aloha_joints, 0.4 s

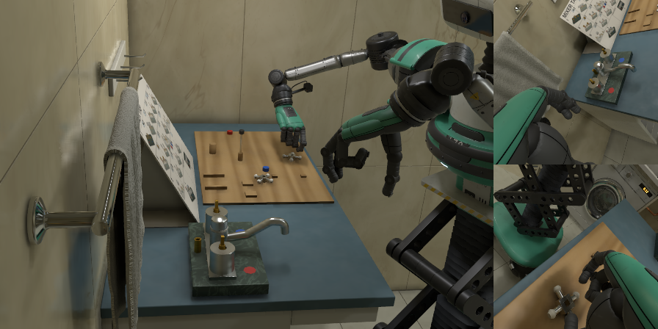R joints 93 119 -106 89 126 -89 -125, 178 -570 40, -1 0 -100, 5 100 0, 27, tips 16 18 106, 16 76 108, 6 43 74, -10 40 66, -21 39 59. L joints 84 45 -40 93 92 -94 -16, 531 175 320, 0 0 -100, -49 87 0, 69, tips 15 -4 125, 24 -89 126, 6 -89 126, -10 -40 66, -21 -39 60. Torso joints 212. Base. Camera 1053 780 669, -43 -81 -39, -89 45 5
[1.473, 0.787, -0.699, 1.627, 1.598, -1.638, -0.283, 0.72, 0.015, -0.004, 0.125, 0.024, -0.089, 0.126, 0.006, -0.089, 0.126, -0.010, -0.040, 0.066, -0.021, -0.039, 0.060, 1.622, 2.069, -1.845, 1.545, 2.195, -1.550, -2.174, 0.28, 0.016, 0.018, 0.106, 0.016, 0.076, 0.108, 0.006, 0.043, 0.074, -0.010, 0.040, 0.066, -0.021, 0.039, 0.059, 0.212, 0.000, 0.000, 0.000]

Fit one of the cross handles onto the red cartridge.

[1.473, 0.787, -0.699, 1.626, 1.597, -1.638, -0.283, 0.72, 0.015, -0.005, 0.125, 0.024, -0.089, 0.126, 0.007, -0.089, 0.126, -0.010, -0.040, 0.066, -0.021, -0.039, 0.060, 1.626, 2.044, -1.894, 1.519, 2.203, -1.513, -2.203, 0.28, 0.016, 0.018, 0.106, 0.016, 0.076, 0.107, 0.006, 0.043, 0.074, -0.010, 0.040, 0.067, -0.021, 0.039, 0.059, 0.212, 0.000, 0.000, 0.000]
